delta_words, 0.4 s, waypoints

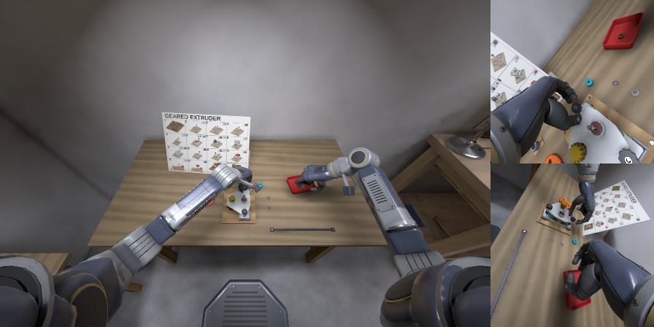R 251 606 370, 0 100 0, -94 0 34, 10, tips 17 29 107, 18 65 108, 6 43 74, -10 40 66, -21 39 60. L -3 658 416, 1 100 -1, -42 0 -91, 31, tips 15 -24 125, 24 -70 126, 6 -70 126, -10 -40 65, -21 -39 59. Base. Head 0 50. Camera 733, 0 77 64, 100 0 0

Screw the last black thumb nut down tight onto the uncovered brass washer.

R right 0t500500500i500500500m500500500r500500500l501500500 L left 1 down 2 near 2 ccw 46 tipleft 1 open 1t500501500i500500500m500499500r500500501l500500500 B500500500
